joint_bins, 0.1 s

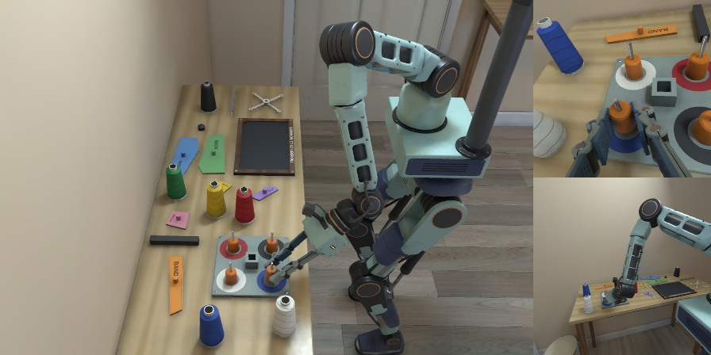R joints -33 57 30 121 -135 63 -27, 427 405 52, 74 26 -62, 34 -94 1, 29. Torso joints 392. Base. Camera 446 1174 1057, 1 -74 -67, -100 -1 1

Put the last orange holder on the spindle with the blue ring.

128 130 127 127 127 128 129 0 128 128 128 128
